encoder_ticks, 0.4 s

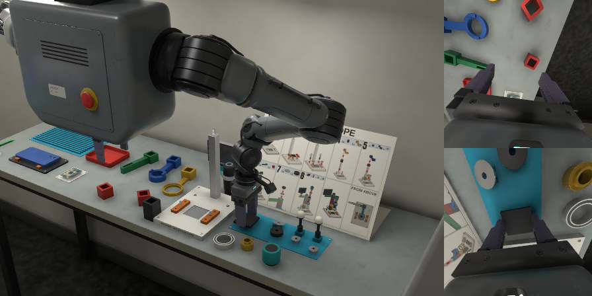R joints 56 32 -97 93 -65 -30 55, 373 -143 19, 0 0 -100, -100 -3 0, 57. L joints 86 67 -121 123 -61 -20 -130, 315 326 139, 0 0 -100, -100 3 0, 94. Torso joints 512. Base. Camera -789 -844 914, 74 50 -44, 55 -83 -2
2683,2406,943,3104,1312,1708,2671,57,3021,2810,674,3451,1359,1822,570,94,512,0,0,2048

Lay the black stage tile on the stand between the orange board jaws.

2694,2409,953,3128,1285,1708,2697,47,3021,2810,675,3451,1359,1823,569,94,511,0,0,2048
